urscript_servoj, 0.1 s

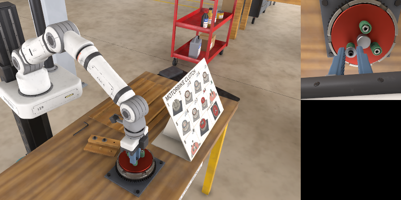R joints -3 54 64 0 62 166, 749 37 102, 0 1 -100, -28 96 1, 20. Torso joints 491. Base. Camera 1215 -395 803, -56 60 -57, 72 69 3
servoj([-0.0506, 0.9441, 1.1131, 0.0083, 1.0883, 2.9055])
rq_move(208)
set_torso([0.491])
set_base([0.000, 0.000, 0.0000])

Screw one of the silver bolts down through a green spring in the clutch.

servoj([-0.0516, 0.9459, 1.1104, 0.0010, 1.0921, 2.9342])
rq_move(254)
